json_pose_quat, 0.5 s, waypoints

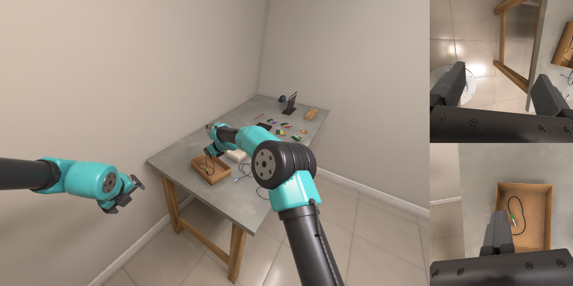R 763 224 163, 31 65 -69, 91 -42 1, 0. L 370 391 240, 45 13 -88, 79 -52 33, 94. Camera 56 20 719, 80 19 -56, 23 -97 0
{"right": {"position": [0.763, 0.224, 0.163], "rotation": [0.209, -0.774, -0.495, -0.334], "gripper": 0.000}, "left": {"position": [0.370, 0.391, 0.240], "rotation": [0.058, 0.838, 0.489, 0.234], "gripper": 0.094}}

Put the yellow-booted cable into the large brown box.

{"right": {"position": [0.799, 0.244, 0.084], "rotation": [0.204, -0.777, -0.498, -0.326]}}
